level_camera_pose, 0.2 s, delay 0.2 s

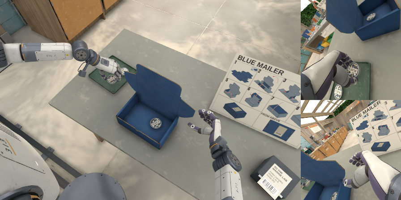R 186 740 354, -68 37 63, 68 0 73, 60, tips 15 9 124, 21 84 125, 4 84 125, -13 85 121, -27 87 109. L -205 814 622, 0 100 9, -100 -1 4, 48, tips 15 -15 125, 21 -79 125, 4 -77 125, -12 -71 122, -28 -73 109. Base. Camera 1656, -1 86 52, 100 1 0
R546685338432537563568500573060t500500500i500500500m500500500r500500500l500500500 L449704406500600509400499504048t500500500i500500500m500500500r500500500l500500500 B500500500

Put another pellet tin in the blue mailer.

R547685338432537563568500573060t501501500 L456692383501600509403499525033t500481497i499512499m500509498
